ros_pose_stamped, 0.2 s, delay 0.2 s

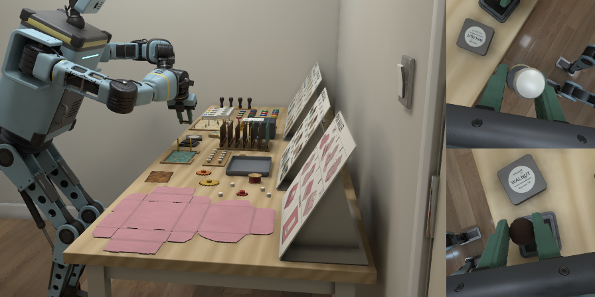R 521 90 96, 6 45 -89, 99 -10 1, 29. L 419 199 176, 15 -45 -88, -94 -33 0, 32. Base. Camera 965 -2098 533, -13 96 -24, 99 13 0
right_pose: {position: {x: 0.5213, y: 0.0900, z: 0.0965}, orientation: {x: -0.720, y: -0.653, z: -0.179, w: 0.152}}
right_gripper: {position: 0.0288}
left_pose: {position: {x: 0.4192, y: 0.1990, z: 0.1763}, orientation: {x: 0.792, y: -0.560, z: 0.197, w: 0.142}}
left_gripper: {position: 0.0318}
base: {forward: 0.0000, left: 0.0000, turn_left: 0.000}

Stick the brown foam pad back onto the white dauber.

right_pose: {position: {x: 0.5232, y: 0.0000, z: 0.1122}, orientation: {x: -0.599, y: -0.798, z: -0.064, w: 0.020}}
right_gripper: {position: 0.0281}
left_pose: {position: {x: 0.4192, y: 0.1990, z: 0.1764}, orientation: {x: 0.792, y: -0.560, z: 0.197, w: 0.142}}
left_gripper: {position: 0.0256}
base: {forward: 0.0001, left: 0.0000, turn_left: 0.000}
